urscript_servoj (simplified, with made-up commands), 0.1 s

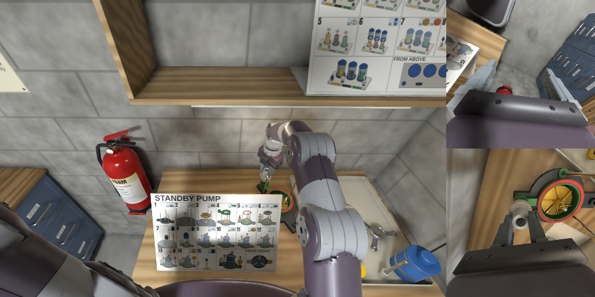R joints -1 48 15 63 0 53 -129, 578 -181 138, 1 1 -100, -77 -63 -1, 31. L joints 69 -10 22 136 0 32 -52, 137 387 215, 0 -1 -100, -30 95 -1, 94. Torso joints 804. Base. Camera 25 2 805, 72 1 -69, 1 -100 0
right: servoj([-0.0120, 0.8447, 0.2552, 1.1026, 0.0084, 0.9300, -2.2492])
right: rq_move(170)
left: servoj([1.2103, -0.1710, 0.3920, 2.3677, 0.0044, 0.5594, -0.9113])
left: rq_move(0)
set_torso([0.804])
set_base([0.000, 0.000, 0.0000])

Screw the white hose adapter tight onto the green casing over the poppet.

right: servoj([-0.0089, 0.8528, 0.2537, 1.0960, 0.0082, 0.9298, -2.2522])
right: rq_move(197)
set_base([0.000, 0.000, -0.0002])
